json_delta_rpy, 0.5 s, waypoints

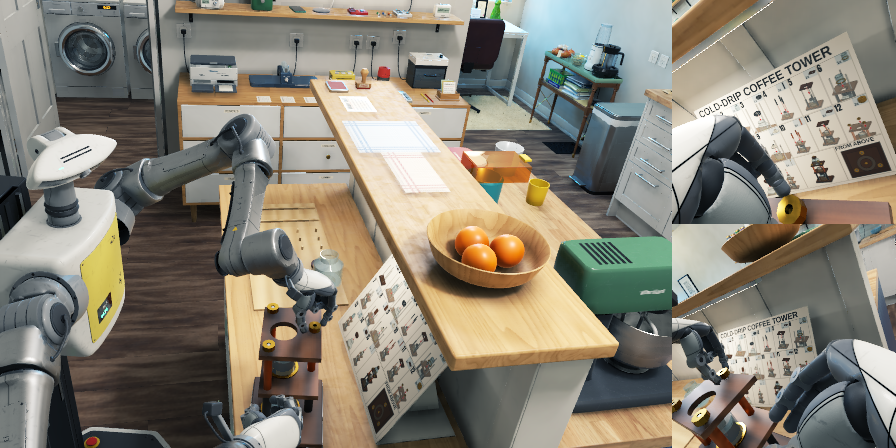R 524 -362 1090, -29 82 -50, 94 33 0, 19, tips 16 33 134, 25 69 135, 6 68 135, -11 69 131. L 599 -116 1078, -1 -1 -100, -81 -59 1, 17, tips 15 -27 133, 17 -74 135, 7 -47 78, -11 -43 71. Base. Camera 590 -1080 1888, 3 86 -50, 100 1 8

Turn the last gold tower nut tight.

{"right": {"position": {"x": 0.3, "y": 1.1, "z": 0.3}, "grip": 0.19, "thumb": {"thumb_x": 0.4, "thumb_y": -0.3, "thumb_z": 0.1}, "index": {"index_x": -0.2, "index_y": -0.1, "index_z": 0.3}, "middle": {"middle_x": 0.0, "middle_y": 0.2, "middle_z": 0.1}, "ring": {"ring_x": 0.0, "ring_y": 0.1, "ring_z": 0.0}}, "left": {"position": {"x": 1.0, "y": 0.7, "z": -0.5}, "rotation": {"roll": 0.6, "pitch": -0.3, "yaw": 4.3}, "thumb": {"thumb_x": 0.3, "thumb_y": 0.2, "thumb_z": 0.0}, "index": {"index_x": -0.6, "index_y": 1.6, "index_z": 0.0}, "middle": {"middle_x": 0.0, "middle_y": 0.0, "middle_z": 2.3}, "ring": {"ring_x": 0.0, "ring_y": -0.1, "ring_z": -0.6}}, "base": {"forward": 0.0, "left": -0.1, "turn_left": 0.0}}
